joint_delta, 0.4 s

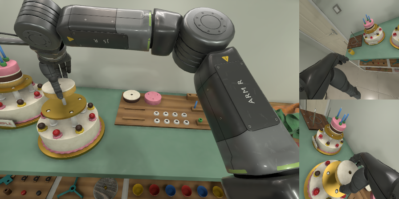R joints 128 19 -106 82 -96 73 -113, 609 -52 216, 1 0 -100, 100 -5 1, 79, tips 15 1 125, 21 94 126, 4 95 125, -13 90 121, -28 105 102. L joints 149 65 -98 94 96 -94 28, 462 373 355, 0 0 -100, -100 0 0, 96, tips 15 12 123, 21 -106 124, 4 -106 125, -13 -107 122, -28 -104 102. Torso joints 197. Base. Head -35 30. Camera 141 -50 476, 63 -50 -59, -57 -82 8

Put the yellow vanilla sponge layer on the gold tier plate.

R493503496510491493511486t500517500i500491501m500493500r500498500l500500500 B500500500
